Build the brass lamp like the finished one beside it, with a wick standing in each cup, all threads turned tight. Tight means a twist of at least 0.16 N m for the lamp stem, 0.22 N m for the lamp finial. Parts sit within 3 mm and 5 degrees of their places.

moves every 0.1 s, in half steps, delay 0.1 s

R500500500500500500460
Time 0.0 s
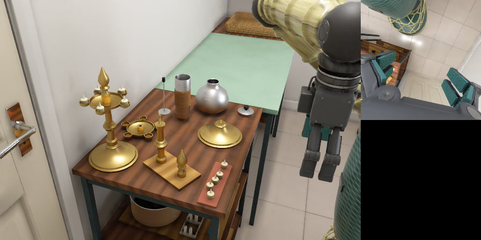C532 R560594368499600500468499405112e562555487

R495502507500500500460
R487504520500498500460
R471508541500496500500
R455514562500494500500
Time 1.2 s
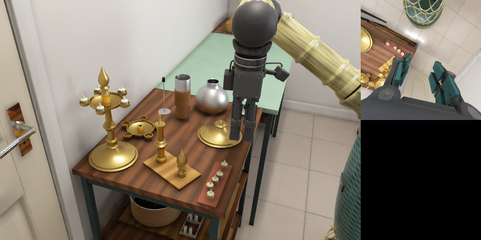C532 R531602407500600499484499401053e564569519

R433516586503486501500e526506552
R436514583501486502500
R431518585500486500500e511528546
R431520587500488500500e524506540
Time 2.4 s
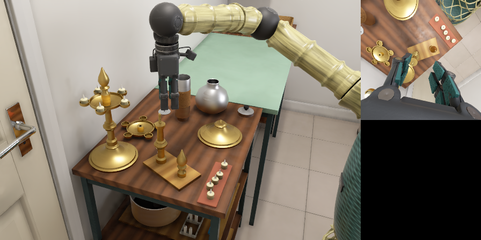C532 R488616464501600500513500401053e572584545

R478518528
R491512509
R500508500
R502506499500500500500
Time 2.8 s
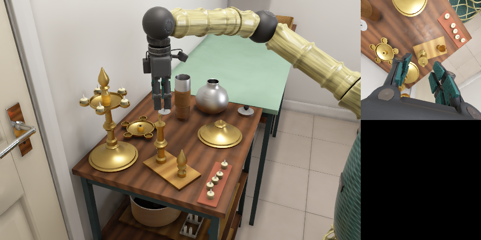C532 R484620469500600500515500401053e572587547

R500504500
hold
hold
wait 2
R498512496
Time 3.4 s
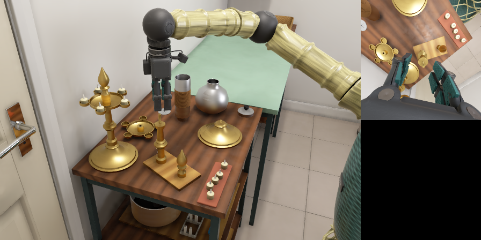C532 R484620470500600500515500401053e572588547

R496526493
R494544487
R492558484
R494564487
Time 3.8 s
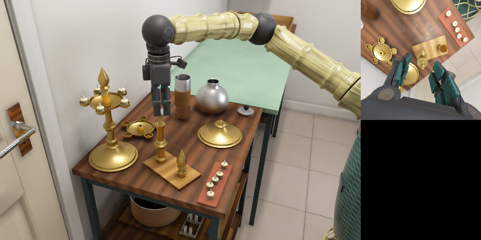C532 R483626468500600500515500401053e571590547

R496564493
R499552498
R502538499
R502522499
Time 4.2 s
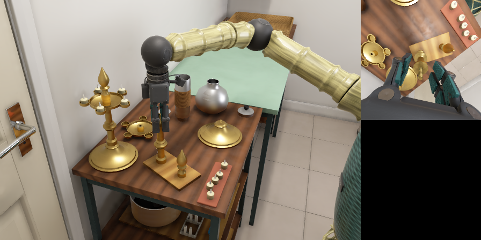C532 R482639467500600500515500401053e569596548

R500510500
hold
hold
hold
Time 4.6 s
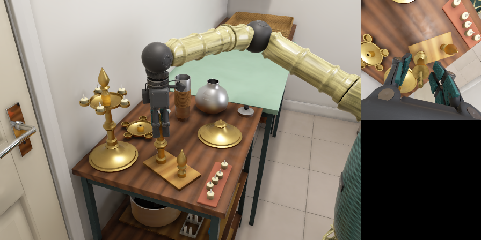C532 R482642467500600500515500401053e569597548

R502500499500500500466
hold
hold
hold
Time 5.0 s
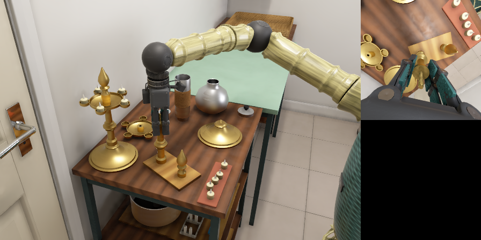C532 R482642467500600500515500401030e569597548

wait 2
R499496498
R499490498
R500476500
R503456501
R513446509500498500500
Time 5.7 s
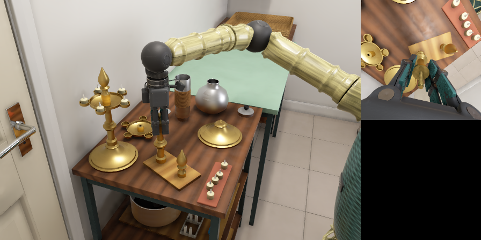C532 R482641467500600500515500401030e569596548

R532446520500494500500
R554456538501492502500e544492543
R573464553500488500500
R582472562500486500500
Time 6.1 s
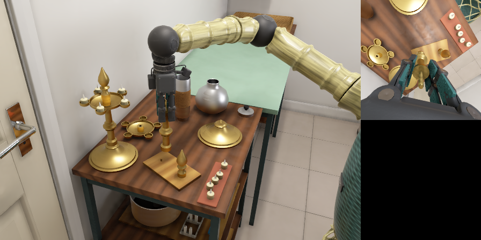C532 R489631471500600500518500402030e574593553

R583478564499486498500
R585482565499486498500
R584484566499484498500
R584482568500484500500
